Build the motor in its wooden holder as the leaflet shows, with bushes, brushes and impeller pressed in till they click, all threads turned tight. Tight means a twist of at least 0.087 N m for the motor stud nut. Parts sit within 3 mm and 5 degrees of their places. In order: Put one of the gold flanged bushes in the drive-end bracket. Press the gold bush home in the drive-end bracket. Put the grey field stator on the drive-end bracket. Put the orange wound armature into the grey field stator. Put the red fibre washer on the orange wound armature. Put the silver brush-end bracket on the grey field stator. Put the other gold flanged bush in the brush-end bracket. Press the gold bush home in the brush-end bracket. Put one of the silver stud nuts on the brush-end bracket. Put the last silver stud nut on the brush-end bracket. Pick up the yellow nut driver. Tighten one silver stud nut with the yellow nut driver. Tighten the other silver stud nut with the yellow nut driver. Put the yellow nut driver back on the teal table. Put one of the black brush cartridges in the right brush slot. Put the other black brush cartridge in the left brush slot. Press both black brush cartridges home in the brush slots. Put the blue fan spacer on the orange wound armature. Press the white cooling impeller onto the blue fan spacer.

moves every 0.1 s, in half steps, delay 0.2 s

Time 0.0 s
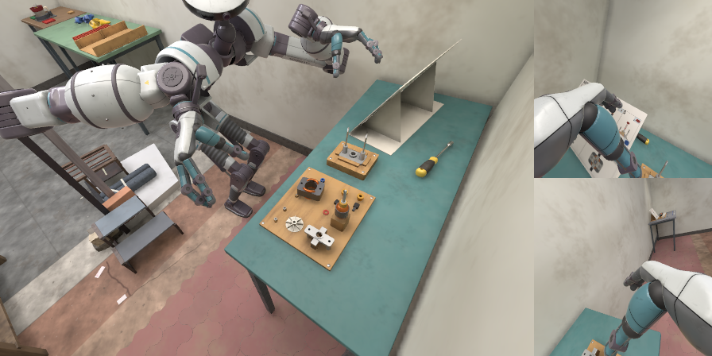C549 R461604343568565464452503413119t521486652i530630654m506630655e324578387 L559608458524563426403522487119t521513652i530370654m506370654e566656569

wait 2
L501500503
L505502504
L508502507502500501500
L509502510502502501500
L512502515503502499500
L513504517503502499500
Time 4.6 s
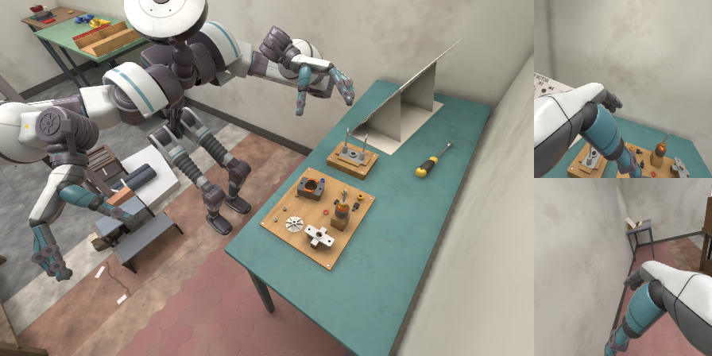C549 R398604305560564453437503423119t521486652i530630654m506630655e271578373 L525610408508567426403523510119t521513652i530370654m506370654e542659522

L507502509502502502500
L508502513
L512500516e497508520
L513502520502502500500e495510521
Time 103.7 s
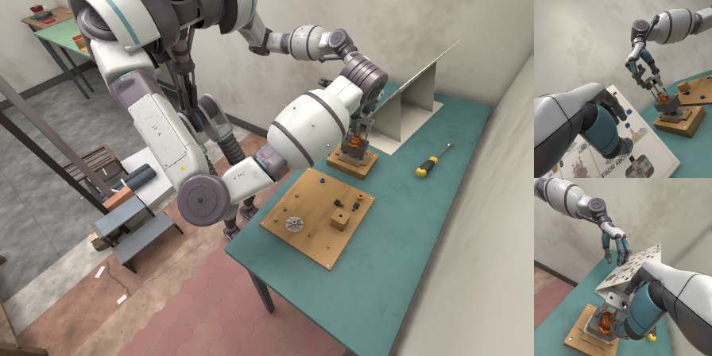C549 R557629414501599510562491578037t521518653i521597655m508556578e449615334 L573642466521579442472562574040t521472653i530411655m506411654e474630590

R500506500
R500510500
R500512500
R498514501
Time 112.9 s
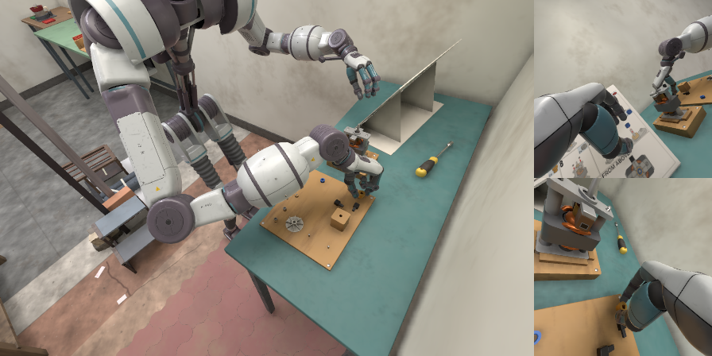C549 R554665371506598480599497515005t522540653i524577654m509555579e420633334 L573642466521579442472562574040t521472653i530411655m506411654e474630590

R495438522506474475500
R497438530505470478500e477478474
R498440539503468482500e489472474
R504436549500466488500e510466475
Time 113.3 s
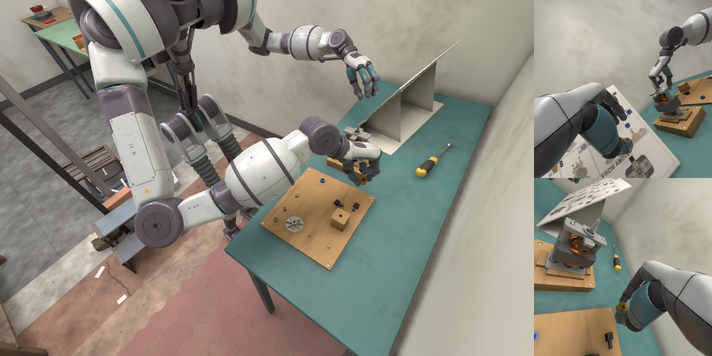C549 R554651375524596485593481531005t522540653i524577654m509556579e414630330 L573642466521579442472562574040t521472653i530411655m506411654e474630590

R503438559497464495500e531464478
R506438567496464500500e552460482
R506440571494466506500e567456487
R508446577491468512500
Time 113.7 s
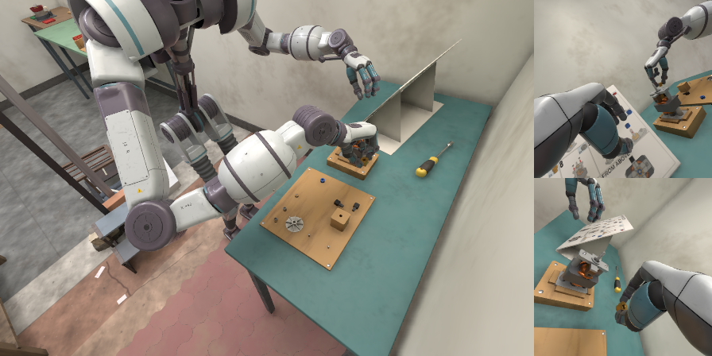C549 R555638385534594491582476552005t522540653i524577654m509556579e419623325 L573642466521579442472561574040t521472653i530411655m506411654e474630590

R509450579488470519500
R510460581489474523500
R510466578489478523500
R508482570491482520500
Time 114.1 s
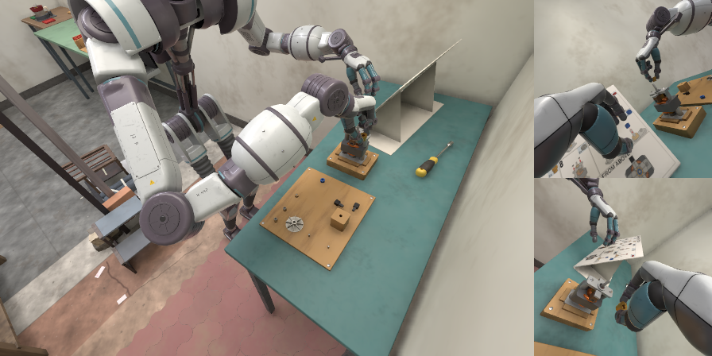C549 R556628401527596490570487570005t522540653i524577654m509556579e438613326 L573642466521579442472561574040t521472653i530411655m506411654e474630590

R506494555494488513500
R503506536498494508500
R500510519499496503500
R499510506
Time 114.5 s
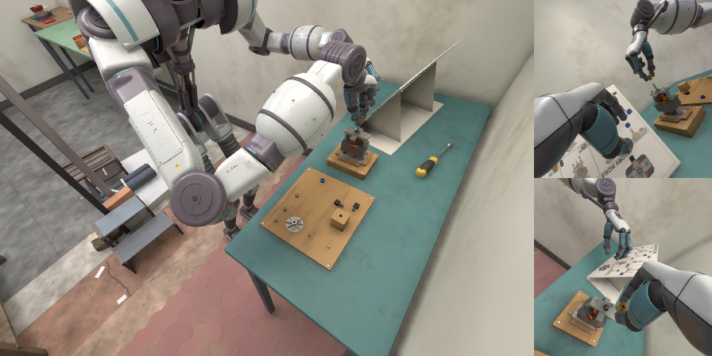C549 R557625414517598487563499578005t522540653i524577654m509556579e451609331 L574642466521579442472561574040t521472653i530411655m506411654e474630590

hold
hold
hold
hold
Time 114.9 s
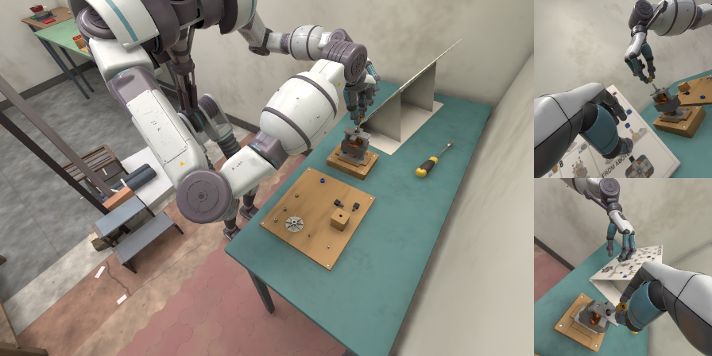C549 R557626415517598487562500578005t522540653i524577654m509556579e451609331 L573642466521579442472562574040t521472653i530411655m506411654e474630590

hold
R500500500
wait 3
R499502498502500499500
R498504497504500495500
R498506497
R499506498
R501512502
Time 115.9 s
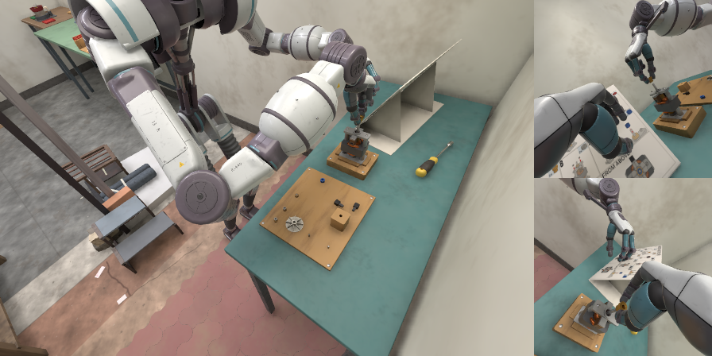C549 R556627415518598489562498578005t522540653i524577654m509556579e449611331 L573642466521579442472562574040t521472653i530411655m506411654e474630590

R501520502
R500524500
R499522498
R500524500
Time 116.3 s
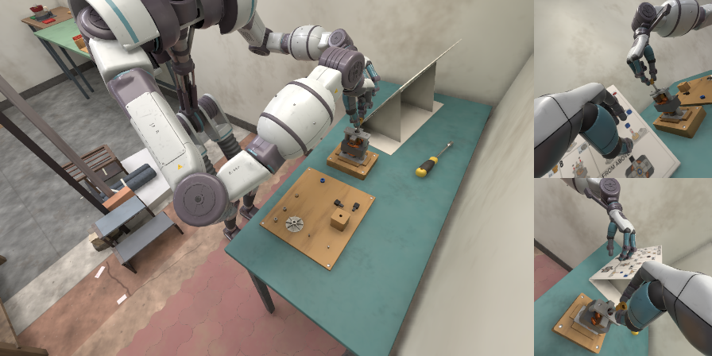C549 R557630415519598489562497578005t522540653i524577654m509556579e448613331 L573642466521579442472562574040t521472653i530411655m506411654e474630590

R500522500
R498522501
R498520501
R500518500
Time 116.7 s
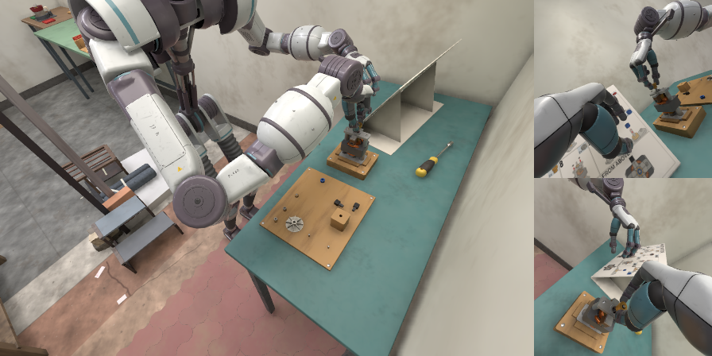C549 R557635415519598489562497578005t522540653i524577654m509556579e447615332 L573642466521579442472561574040t521472653i530411655m506411654e474630590

R500512500
hold
hold
hold
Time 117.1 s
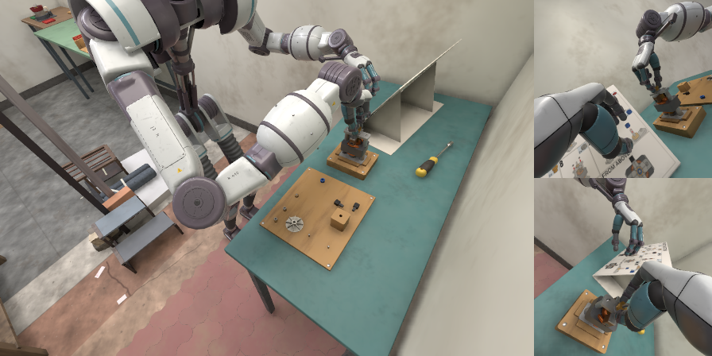C549 R556638415519598489562497578005t522540653i524577654m509556579e446616332 L573642466521579442472561574040t521472653i530411655m506411654e474630590

Rt500506498i501493498
Rt501500500i500499500
Rt500499500i500501500
hold
Rt500499500i500501500
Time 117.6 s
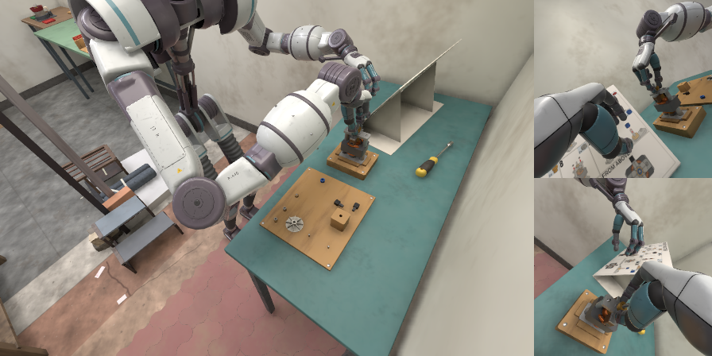C549 R556638415519598489562497578007t522539653i524577655m509556579e446616332 L573642466521579442472562574040t521472653i530411655m506411654e474630590

Ri500501500
Rt500497500i500503500
Rt500498500i500502500
Rt500498500m500499503
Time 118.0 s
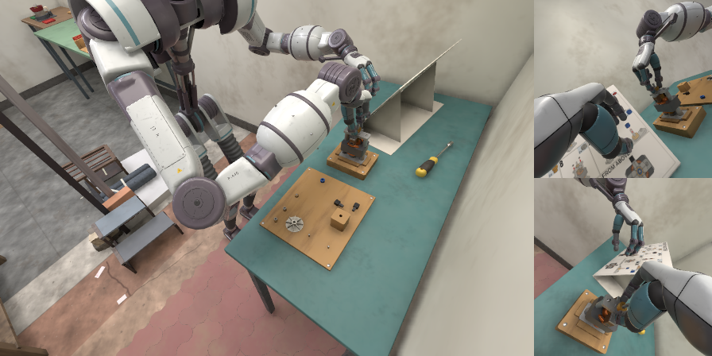C549 R556638415519598489562497578009t522538653i524579655m509556579e446616332 L573642466521579442472562574040t521472653i530411655m506411654e474630590

Rt499498500i499501500m500499508
R502500499501500502500m500498509
R502498499505500504500m500500508
R503496498509502506500t500499500i500501500m500500506
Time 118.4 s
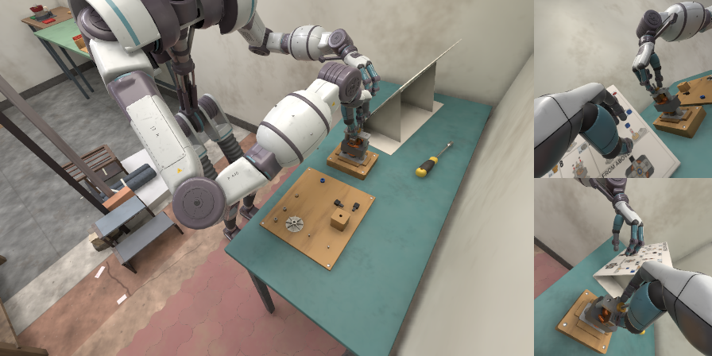C549 R556638415518598489562497578012t521535653i523582655m509554586e446616332 L573642466521579442472562574040t521472653i530411655m506411654e474630590

R505494497513502511500m500500503
R507494496516504514500m500500503
R506494494517504516500
R504496495515502512500
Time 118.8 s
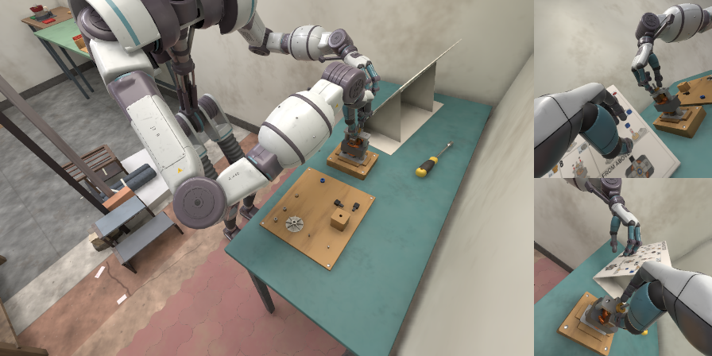C549 R557637415512599497563495577013t521534653i523582655m509554591e447616333 L573642466521579442472562574040t521472653i530411655m506411654e474630590

R504496495511502507500
R502498499508502505500
hold
hold
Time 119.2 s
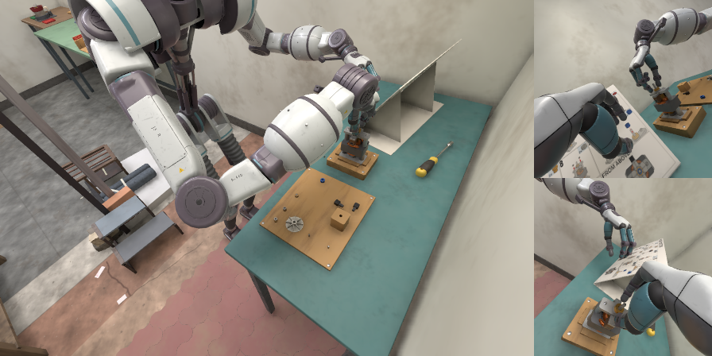C549 R558636414505600505565493576014t521534653i523583655m509554593e447617334 L573642466521579442472561574040t521472653i530411655m506411654e474630590

hold
R500494500
R500490500
R500486500
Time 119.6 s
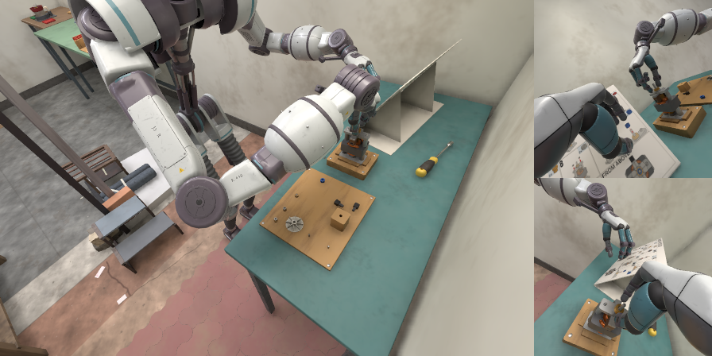C549 R557636414505600506565493575014t521534653i523583655m509554593e447616334 L573642466521579442472561574040t521472653i530411655m506411654e474630590

R500488500
hold
hold
hold
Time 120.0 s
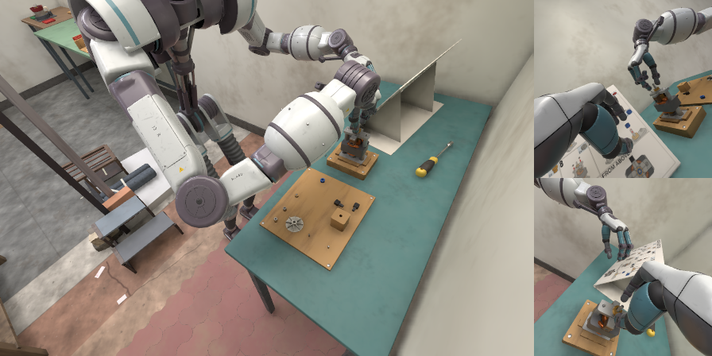C549 R557633414505600505565493575014t521534653i523583655m509554593e448615333 L573642466521579442472562574040t521472653i530411655m506411654e474630590

hold
Rt500494502i499507502
Rt499480503i498522502
Rt500466502i499533501
Rt501462498i500533498
Rt501470496i500526496
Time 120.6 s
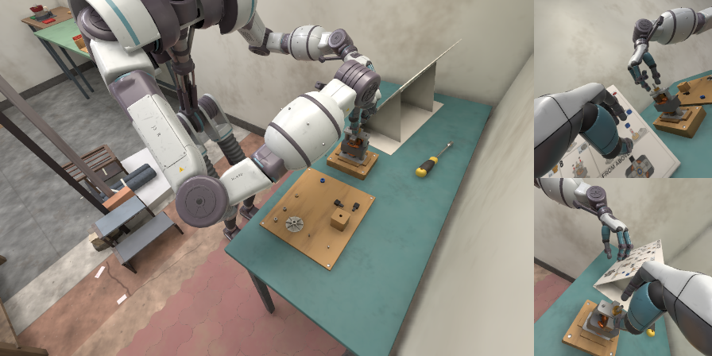C549 R557633414505600506565493575033t521522655i522597657m509554593e448615333 L573642466521579442472562574040t521472653i530411655m506411654e474630590

hold
hold
hold
hold
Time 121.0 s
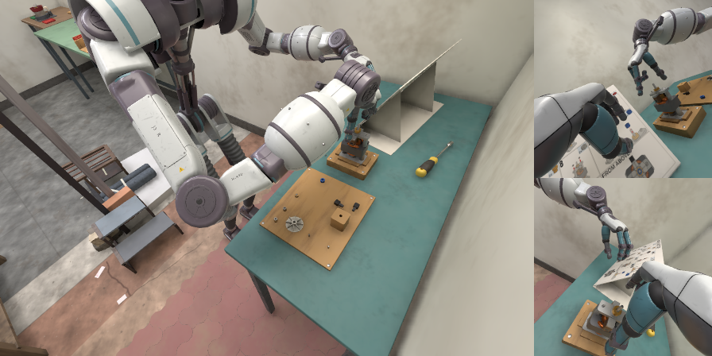C549 R557633414505600506565493575083t522487652i522627654m509554593e448615333 L573642466521579442472562574040t521472653i530411655m506411654e474630590

hold
Rt500508501i500497501
Rt500512501i500493501
Rt500514501i500490501
Rt500512500i500490500
Rt500511500i500490500
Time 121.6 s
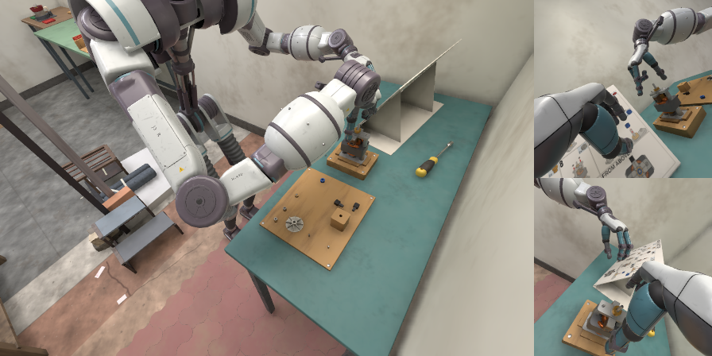C549 R557633414505600506565493575069t522497653i522620655m509554593e448615333 L573642466521579442472562574040t521472653i530411655m506411654e474630590

Ri500490500
Rt500505500i500495500
Ri500496500
Rt500507500i500496500m500500499
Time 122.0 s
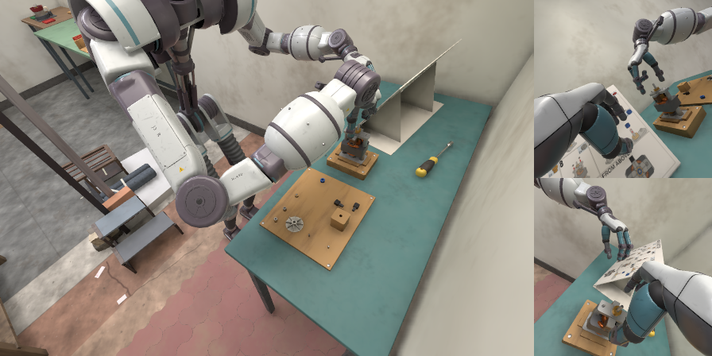C549 R557633414505600506565493575052t522509653i522608655m509554593e448615333 L573642466521579442472562574040t521472653i530411655m506411654e474630590

Rt500501500i500499500m499500500
Rt500502500i500497499
Rt500503495i500494493m500500501
Rt501508487i501491488
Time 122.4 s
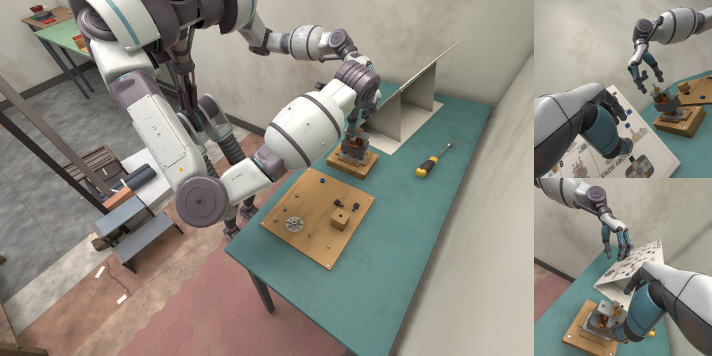C549 R557633414505600506565493575048t522512653i522606654m508554592e448615333 L573642466521579442472562574040t521472653i530411655m506411654e474630590

Rt502511481i502491484
Rt502508485i503491487
Rt501507492i502491493
Rt500507498i501497498
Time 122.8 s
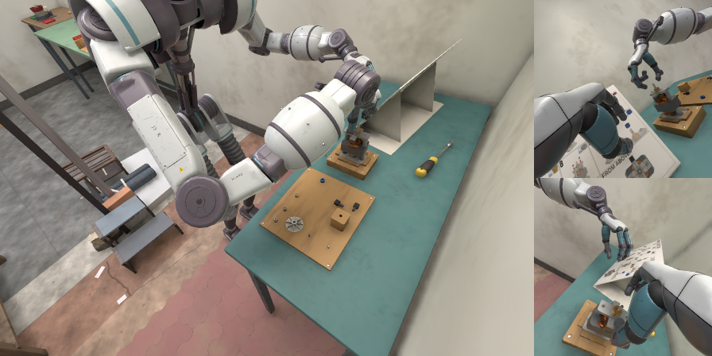C549 R557633414505600506565493575030t524523635i524593638m509554593e448615333 L573642466521579442472562574040t521472653i530411655m506411654e474630590

Rt500503499i500497499
Ri500497500
hold
Rt500503500
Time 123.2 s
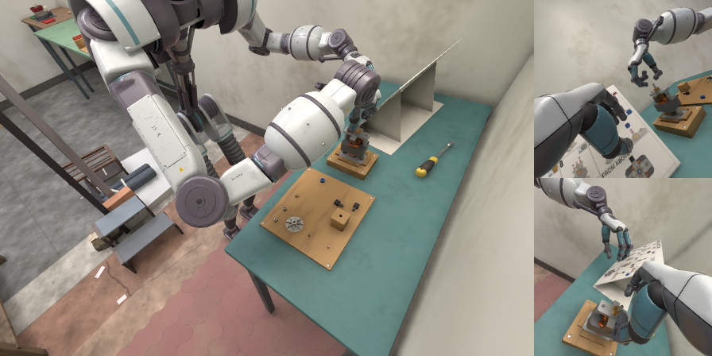C549 R557633414505600506565493575022t524528633i525587635m509554593e448615333 L573642466521579442472562574040t521472653i530411655m506411654e474630590

Rt500502500i500498499m500500499
Rt500506499i501494498m500500497
Rt500501500i500499500m500501500
Rt500504501i500498501m500500501
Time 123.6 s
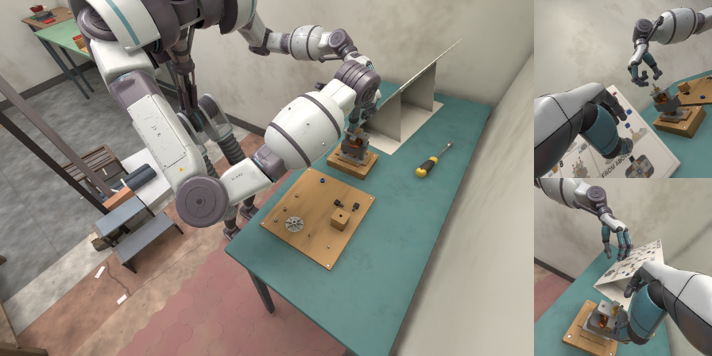C549 R557633414505600506565493575017t524531633i526583635m509554592e448615333 L573642466521579442472562574040t521472653i530411655m506411654e474630590

R500504500t500506501i500496501
R500506500t500509500
R500508500t500508500i501495500
R500508500t500501500i501495500
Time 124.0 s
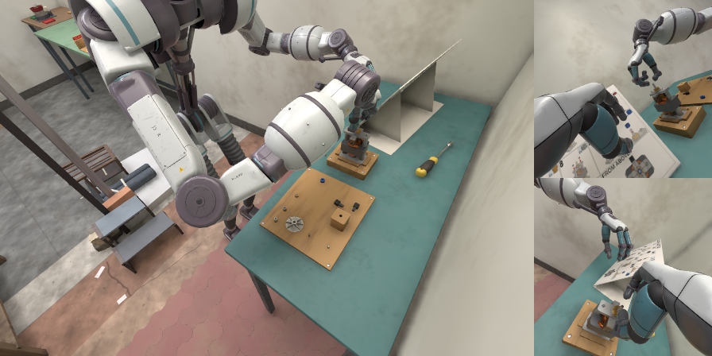C549 R557634414505600506565493575007t524539633i526578635m509554593e448616333 L573642466521579442472562574040t521472653i530411655m506411654e474630590

R499508498t500499500
R499508498t500499500
R500508500t500503500
R500510500t500502499i500497499m500500499
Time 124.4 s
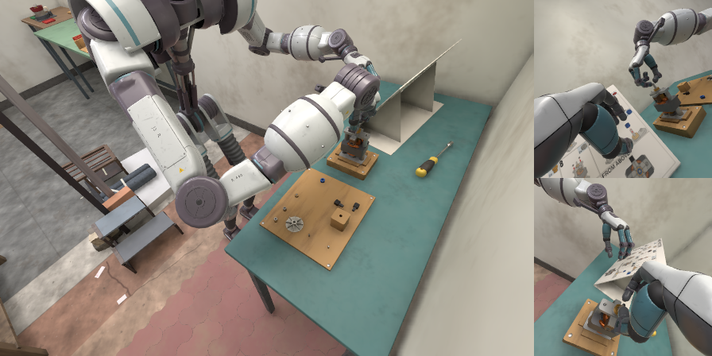C549 R557636414505600506565493575004t524540633i527574635m509554593e447616334 L573642466521579442472562574040t521472653i530411655m506411654e474630590

R500510500t501505498i501494498m500500496
R500508500t500499500i499500500m500500501
R500508500t500500501m500500501
R500506500i499504501
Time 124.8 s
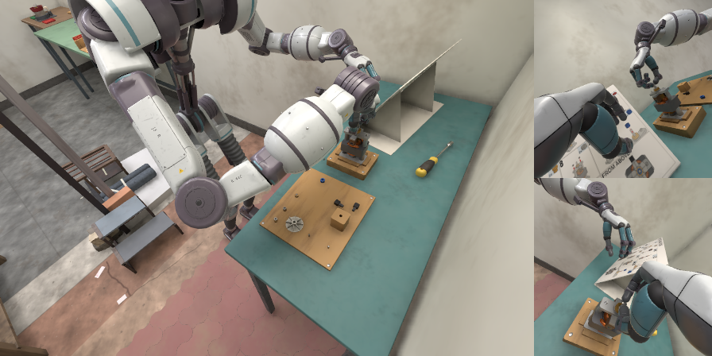C549 R557637414505600506565493575000t525543632i527571634m509554591e447617334 L573642466521579442472562574040t521472653i530411655m506411654e474630590

R500506500
R500506500
R500510500
R500514500
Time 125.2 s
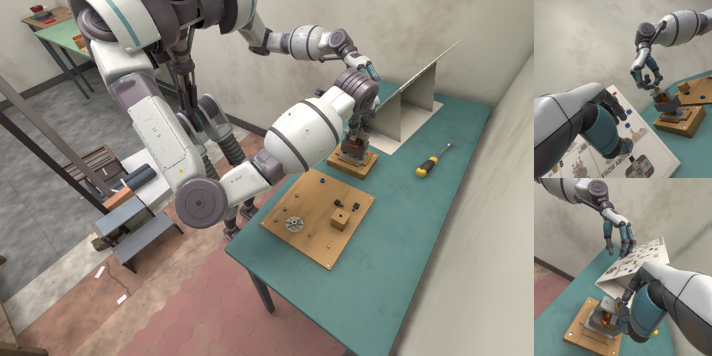C549 R557639414505600506565493575002t525542634i527574635m509554593e446618334 L573642466521579442472562574040t521472653i530411655m506411654e474630590

R500516500i500499500
R500516500
R500520500
R500524500t500500501
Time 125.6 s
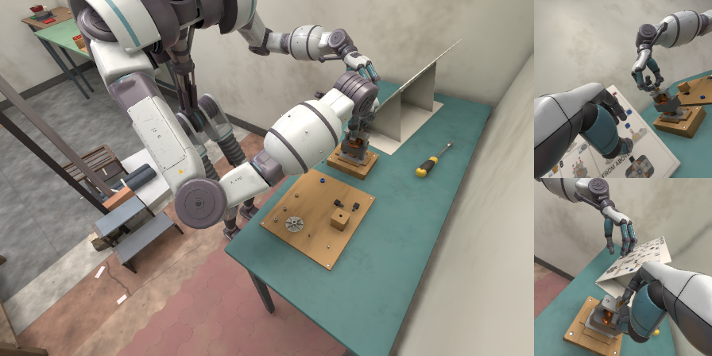C549 R557640414505600506565492575001t524543633i527574635m509554593e446619334 L573641466521579442473562574040t521472653i530411655m506411654e474630590

R500524500t500501500i500499500
R499524498t501503499i501497499m500500497
Rt501506498i501494498m500499496
Rt502509498i502491497
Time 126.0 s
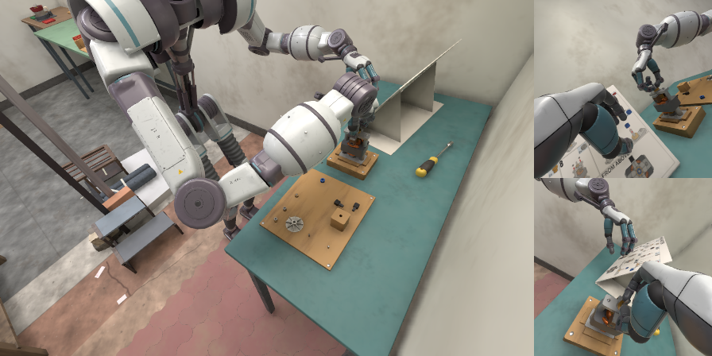C549 R557641414505600506565492575000t524543631i527574633m509554592e446619335 L573642466521579442472561574040t521472653i530411655m506411654e474630590

Rt502509498i501491498m500500496
Rm500500496
Rt501505499i500494499m500500496
Rt502504500i501495500m500500496
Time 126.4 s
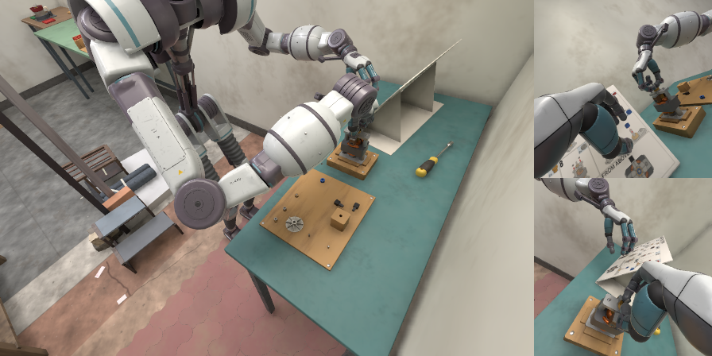C549 R557641414505600506565492575000t524547630i527571632m509554587e445619335 L573642466521579442472562574040t521472653i530411655m506411654e474630590

Rt501502501i500497500m500500496
R500514500t501501501i500498501m500500496
R500508500t501500501i500499501m500501497
R502498499i500500501m500501498
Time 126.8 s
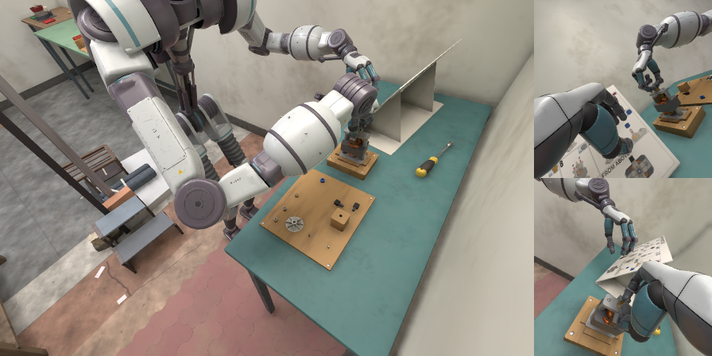C549 R557641414505600506565492575000t524547630i527571632m509554582e446619335 L573642466521579442472562574040t521472653i530411655m506411654e474630590

R500486500t501498502i500501502m500502499e505486492
R500482500i499502501m500501501
R500482500t500498502i500501501m500500503
R500490500m500499506
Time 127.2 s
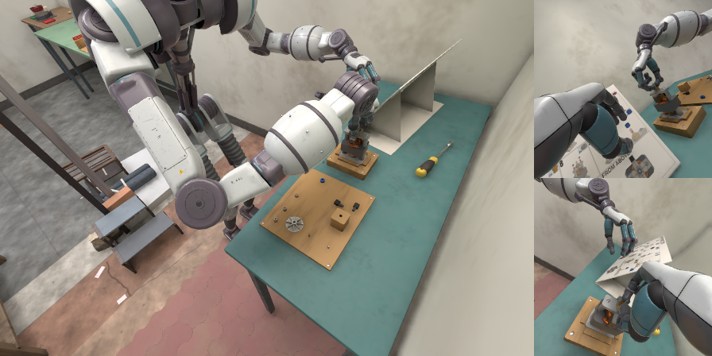C549 R557639414505600505565493575000t525545632i527572634m509556580e446617333 L574641466521579442472562574040t521472653i530411655m506411654e474630590

Rt500498501i500501501m500500507
R500500500m500500508
Rm500500507
hold
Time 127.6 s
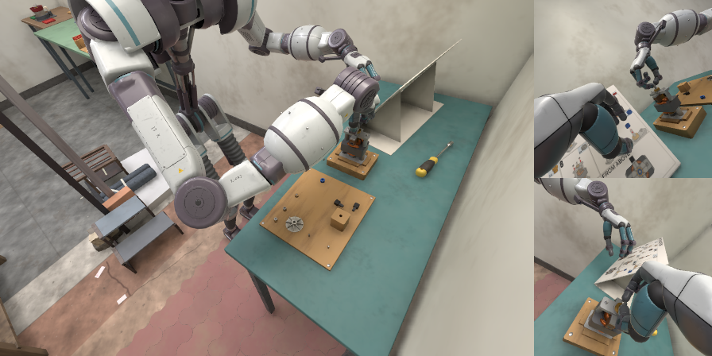C549 R557637414505600505565493575001t524543633i527573635m509555588e447617333 L573641466521579442472562574040t521472653i530411655m506411654e474630590

Rm500500503
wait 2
R500494500
R499484498t500499500i500502500
R490472492499500498500t500495500i499505500
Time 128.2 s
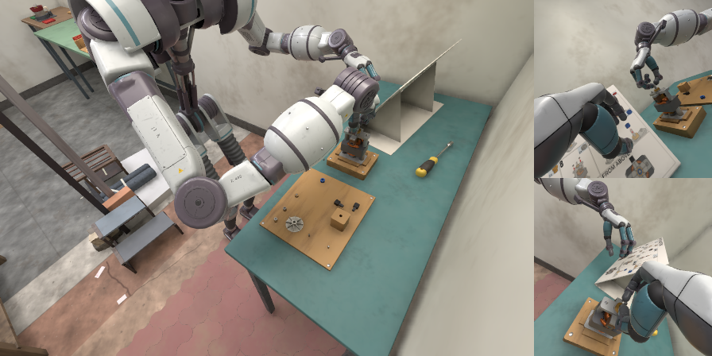C549 R557637414505600506565493575001t524543633i527573635m509555593e447617333 L573641466521579442472562574040t521472653i530411655m506411654e474630590

R477468481498500497500i499505500
R454474463498500489500
R433486447497502483500
R416502436494502478500
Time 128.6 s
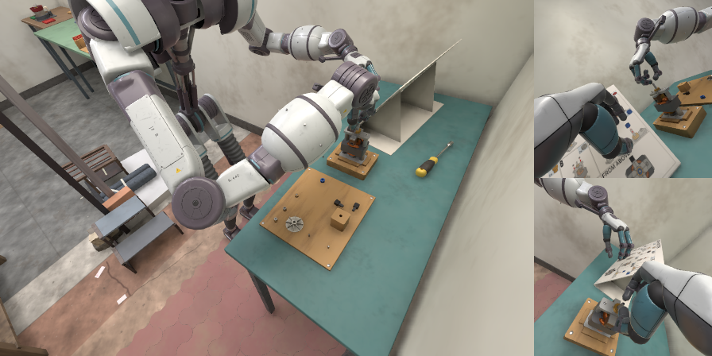C549 R553631411508600504565491576008t524538633i526578635m509555593e442615329 L574642466521579442472562574040t521472653i530411655m506411654e474630590

R410512433490504473500
R409520432489504474500
R410522433489504478500
R414524433489502486500
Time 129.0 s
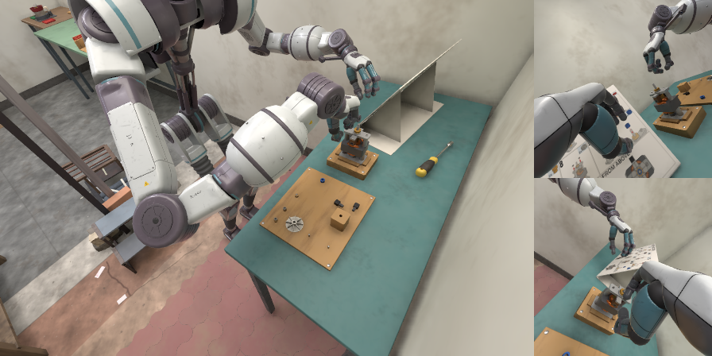C549 R536633397526597498565484575008t524538633i526579635m509555593e415617320 L573641466521579442473562574040t521472653i530411655m506411654e474630590

R417528434490502492500
R419530433493504500500
R419530433495504503500
R419534433497502507500
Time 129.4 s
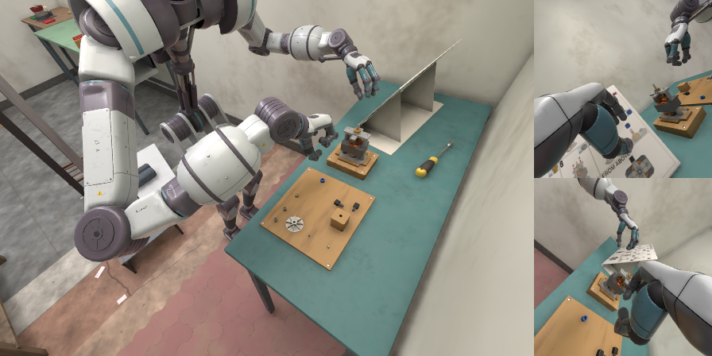C549 R521637385533594491565484574008t524538633i526579635m509555593e388614315 L573641466521579442472562574040t521472653i530411655m506411654e474630590

R420538434501502509500
R423542432507500515500
R428546432513500520500
R431552434518498522500
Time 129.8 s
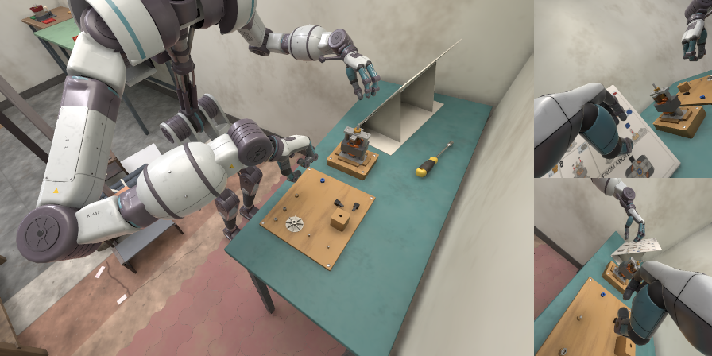C549 R505644371529595490567487573008t524538633i526579635m509555593e367604313 L573641466521579442473562574040t521472653i530411655m506411654e474630590

R437560440522498521500
R447568448520498518500
R458572458517498516500
R472568473511500510500e490504506
